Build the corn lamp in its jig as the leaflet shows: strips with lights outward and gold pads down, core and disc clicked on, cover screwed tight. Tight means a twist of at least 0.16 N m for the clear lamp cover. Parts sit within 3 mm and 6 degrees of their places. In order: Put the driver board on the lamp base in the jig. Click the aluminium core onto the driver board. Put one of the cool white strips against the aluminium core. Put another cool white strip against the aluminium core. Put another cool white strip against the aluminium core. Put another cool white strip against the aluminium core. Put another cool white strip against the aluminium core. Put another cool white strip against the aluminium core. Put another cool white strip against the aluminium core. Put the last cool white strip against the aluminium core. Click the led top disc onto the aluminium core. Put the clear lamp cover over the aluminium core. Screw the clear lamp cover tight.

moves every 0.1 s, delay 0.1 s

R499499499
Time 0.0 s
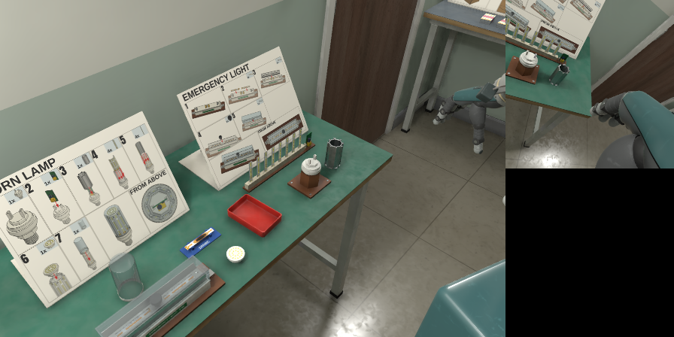C541 R613641440501600500459501591096t515488623i521606624m504606625r487607622l472604602e695595375

R499498498
R499493498e502496500
R499486498e502489500
R499479499e501483500
R499475499e501481499
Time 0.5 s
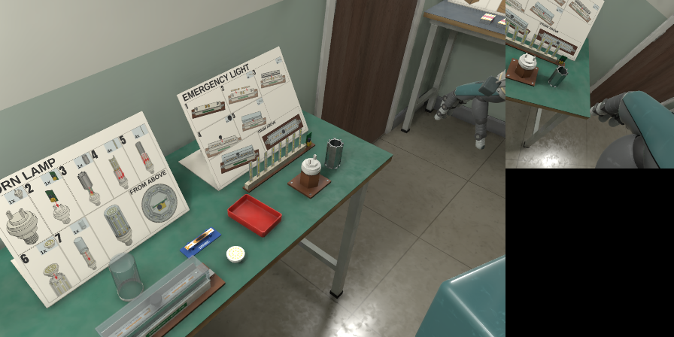C541 R613636440501600500459501591096t515488623i521606624m504606625r487607622l472604602e695589375

R500475499e501481499
R500478498e502482500
R499478498e502481500
R499478499e501481500
R499480499e501483500
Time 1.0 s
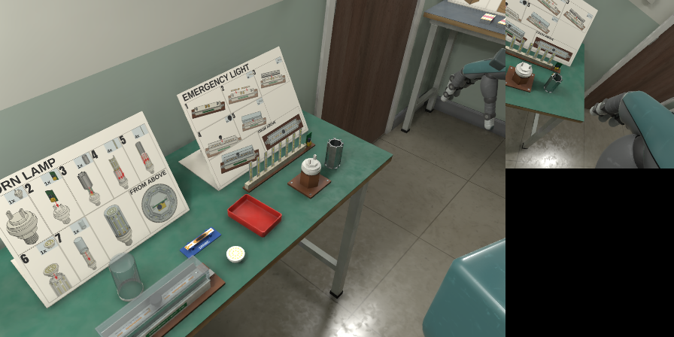C541 R613623440501600500460501591096t515488623i521606624m504606625r487607622l472604602e694577375

R499480498e502484500
R499479498e502483500
R499478499e502482500
R499479499e502482500
R499479498e502483500
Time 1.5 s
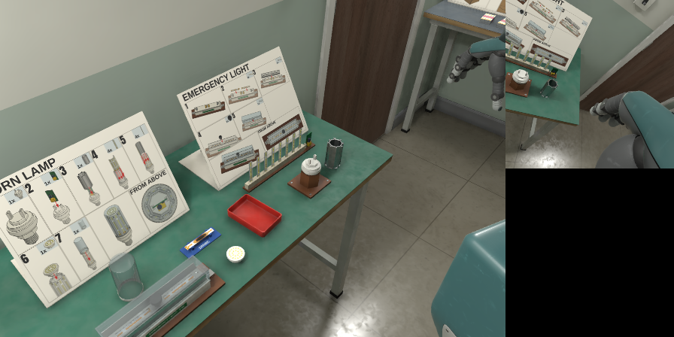C541 R613612440501600500459501591096t515488623i521606624m504606625r487607622l472604602e694566375

R500480498e502483500
R500482498e502484500
R499487499e503486501
R499493499
hold
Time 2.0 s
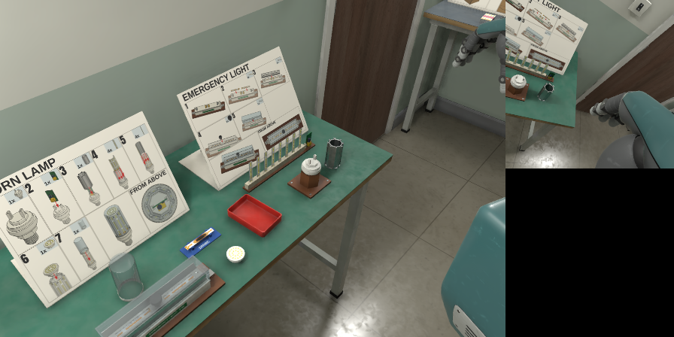C541 R614605440501600500459501591096t515488623i521606624m504606625r487607622l472604602e695558375

R499499498
hold
hold
hold
B503497503
B508490510
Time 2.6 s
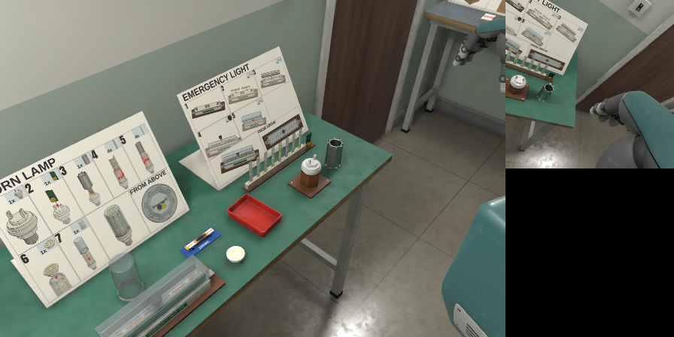C541 R613605440501600500459501591096t515488623i521606624m504606625r487607622l472604602e695558376

B515482519
B522474528
B528468535
B533463540
B537459544
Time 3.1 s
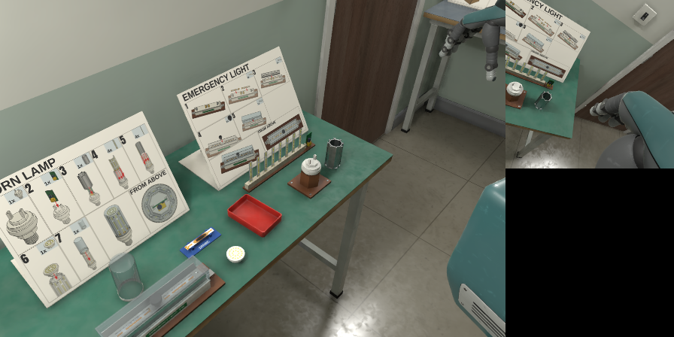C541 R609604456501600500451501587096t515488623i521606624m504606625r487607622l472604602e695558403

B539457547
B540456548
B540457547
B538459545
B534462542
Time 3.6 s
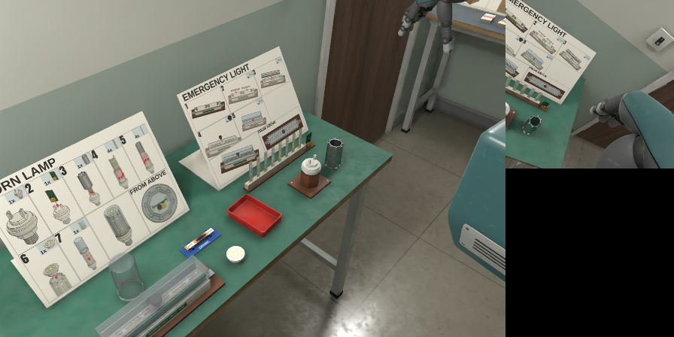C541 R594605486501600500437501577096t515488623i521606624m504606625r487607622l472604602e688557449

B529467537
B524473530
B518480522
B511487514
R500499497 B504494506
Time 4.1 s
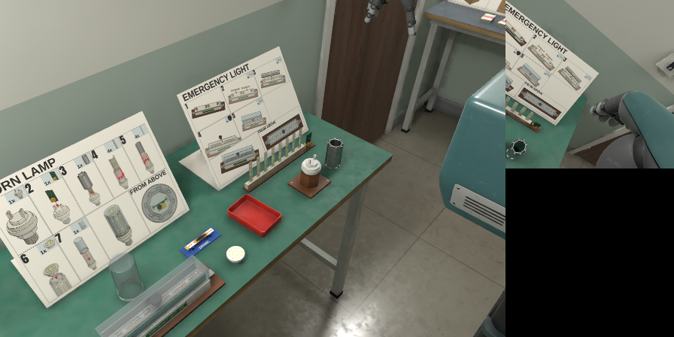C541 R582605503501600500428501570096t515488623i521606624m504606625r487607622l472604602e681557474

hold
hold
hold
hold
hold
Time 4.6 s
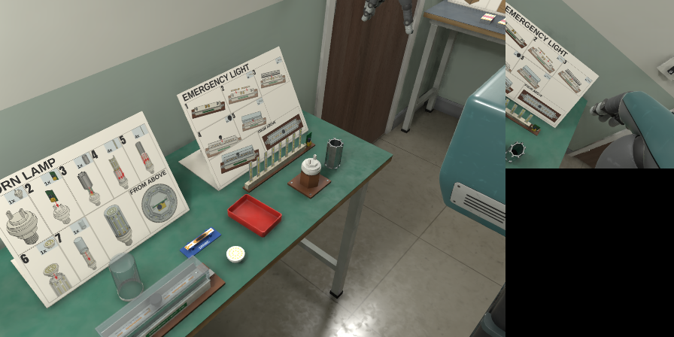C541 R582604503501600500428501569096t515488623i521606624m504606625r487607622l472604602e681558474

hold
hold
hold
hold
R499500497498501501500
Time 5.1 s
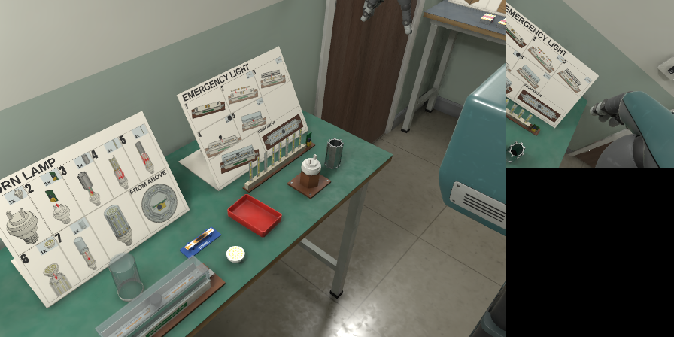C541 R582605503501600500428501569096t515488623i521606624m504606625r487607622l472604602e681558474

R498501495495502503500
R496502492492504505500e503506501
R495503489489506507500e504506500
R493502486486507509500e504507500
R491502484482509510500e505509501
